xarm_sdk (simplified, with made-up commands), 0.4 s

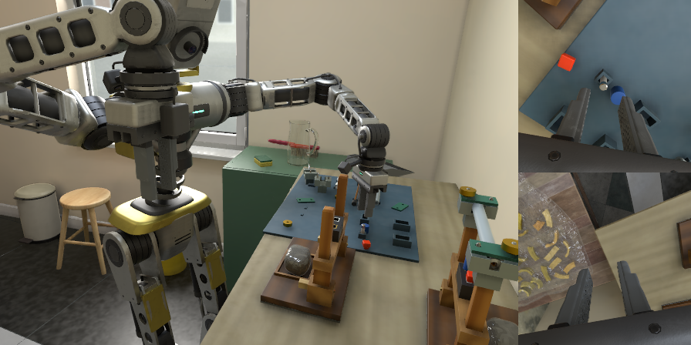R 403 -330 342, 0 0 -100, -20 98 0, 29. L 469 291 96, 0 1 -100, -74 67 1, 33. Base. Camera 790 -615 532, -57 75 -34, 79 61 2
right.set_servo_cartesian([402.9, -329.5, 341.6, -179.9, 0.1, -168.4])
right.set_gripper_position(226)
left.set_servo_cartesian([469.3, 291.4, 95.8, 179.7, 0.2, -132.1])
left.set_gripper_position(254)
base.move(0.0, 0.0, 0.0)

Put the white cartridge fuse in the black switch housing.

right.set_servo_cartesian([402.7, -329.4, 341.8, -179.9, 0.1, -168.4])
left.set_servo_cartesian([470.3, 291.2, 82.8, 179.7, 0.2, -132.0])
